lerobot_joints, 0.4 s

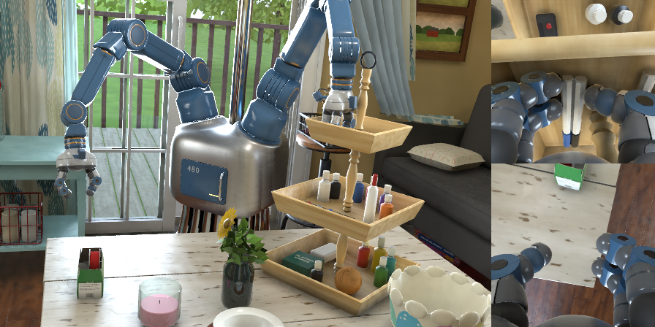R joints -5 58 -20 85 38 29 -2, 598 -153 195, 25 33 -91, 80 -60 0, 42, tips 0 -33 116, 15 31 117, -15 31 117. L joints 4 -3 -36 113 -24 54 -42, 277 479 427, 2 8 -100, -97 22 0, 19, tips 0 22 107, 15 -19 109, -15 -22 109. Torso joints 17. Camera 1745 958 743, -86 -44 -27, -48 88 8
{"right_j1.pos": -4.5, "right_j2.pos": 58.1, "right_j3.pos": -19.8, "right_j4.pos": 84.7, "right_j5.pos": 38.3, "right_j6.pos": 29.2, "right_j7.pos": -1.9, "right_grip.pos": 37, "right_thumb_x.pos": 0.0, "right_thumb_y.pos": -33.2, "right_thumb_z.pos": 116.1, "right_index_x.pos": 15.3, "right_index_y.pos": 31.5, "right_index_z.pos": 117.4, "right_middle_x.pos": -15.2, "right_middle_y.pos": 31.4, "right_middle_z.pos": 117.2, "left_j1.pos": 4.5, "left_j2.pos": -2.8, "left_j3.pos": -35.5, "left_j4.pos": 113.4, "left_j5.pos": -24.1, "left_j6.pos": 54.1, "left_j7.pos": -41.5, "left_grip.pos": 17, "left_thumb_x.pos": 0.0, "left_thumb_y.pos": 21.5, "left_thumb_z.pos": 107.0, "left_index_x.pos": 15.0, "left_index_y.pos": -19.1, "left_index_z.pos": 109.2, "left_middle_x.pos": -15.4, "left_middle_y.pos": -21.9, "left_middle_z.pos": 109.0, "t1.pos": 17.2}

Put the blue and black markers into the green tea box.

{"right_j1.pos": -4.5, "right_j2.pos": 58.0, "right_j3.pos": -19.8, "right_j4.pos": 84.7, "right_j5.pos": 38.3, "right_j6.pos": 29.2, "right_j7.pos": -1.9, "right_grip.pos": 37, "right_thumb_x.pos": 0.0, "right_thumb_y.pos": -33.5, "right_thumb_z.pos": 116.5, "right_index_x.pos": 15.3, "right_index_y.pos": 31.7, "right_index_z.pos": 117.9, "right_middle_x.pos": -15.2, "right_middle_y.pos": 31.5, "right_middle_z.pos": 117.1, "left_j1.pos": 4.4, "left_j2.pos": -3.0, "left_j3.pos": -35.4, "left_j4.pos": 113.3, "left_j5.pos": -24.2, "left_j6.pos": 54.5, "left_j7.pos": -41.4, "left_grip.pos": 4, "left_thumb_x.pos": 0.0, "left_thumb_y.pos": 17.5, "left_thumb_z.pos": 105.0, "left_index_x.pos": 15.0, "left_index_y.pos": -15.1, "left_index_z.pos": 107.2, "left_middle_x.pos": -15.4, "left_middle_y.pos": -18.9, "left_middle_z.pos": 107.9, "t1.pos": 17.1}
